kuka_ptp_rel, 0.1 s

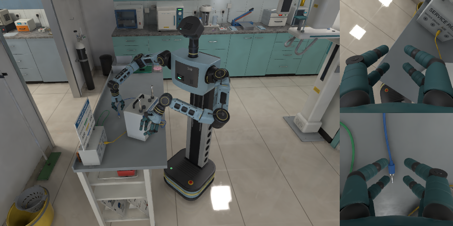R joints -7 74 -13 89 75 -72 -146, 361 -508 913, -5 2 -100, -85 53 5, 26, tips 19 -21 131, 19 21 131, -19 21 131, -19 -21 131. L joints 59 34 -58 108 -134 80 -36, 557 67 1131, 53 -24 -81, -17 -97 17, 25, tips 19 21 131, 19 -21 131, -19 -21 131, -19 20 132. Torso joints 847. Base. Camera 1118 783 1928, -59 -55 -60, -68 73 -1

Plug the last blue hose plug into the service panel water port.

R: PTP_REL {A1 -0.13, A2 0.07, A3 0.13, A4 -0.01, A5 0.17, A6 0.20, A7 0.01}
R: GRIP(25.6)
